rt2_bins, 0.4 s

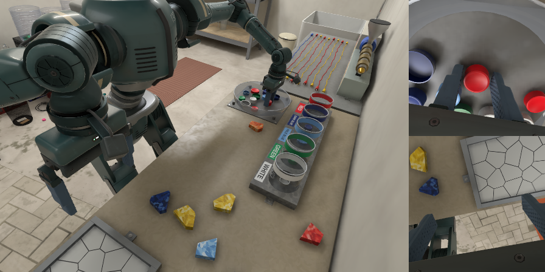R 305 -373 256, 0 0 -100, 1 -100 0, 110. L 351 452 21, 0 0 -100, -13 -99 0, 36. Base. Camera 571 -520 585, -37 68 -64, 85 53 7

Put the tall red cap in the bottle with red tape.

0 128 128 128 128 128 128 0 128 128 130 128 128 128 194 128 128 128
